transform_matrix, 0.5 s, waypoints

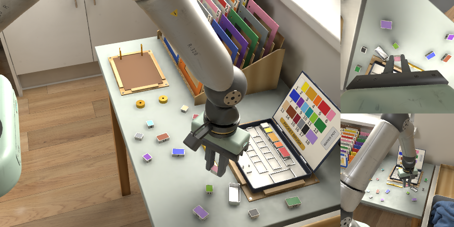R 531 -134 56, 0 0 -100, -57 82 0, 18. Base. Camera 265 -644 726, 23 71 -67, 95 -30 0
matrix: -0.822 -0.570 -0.001 0.531 -0.570 0.822 -0.002 -0.134 0.002 -0.001 -1.000 0.056; gripper: 0.018
base: 0.000 0.000 0.000

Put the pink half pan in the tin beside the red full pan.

matrix: -0.357 -0.934 0.009 0.671 -0.934 0.357 -0.002 -0.136 -0.001 -0.009 -1.000 0.056; gripper: 0.016
